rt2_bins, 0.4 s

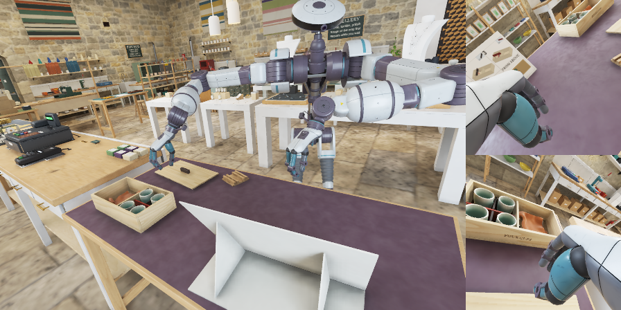R 509 -744 950, 0 0 -100, 64 -77 0, 34, tips 21 31 153, 30 85 154, 6 85 155. L 589 -98 972, 0 -1 -100, -77 64 0, 26, tips 21 -35 153, 30 -81 155, 6 -81 154. Base. Camera 1463 -105 1421, -88 -26 -39, -24 97 -11

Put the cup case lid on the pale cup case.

0 74 156 120 125 128 186 176 128 126 128 128 130 128 128 129 128 128 128 128 128 128 128 200 128 128 128 128 128 128 128 128 128 128 128 128
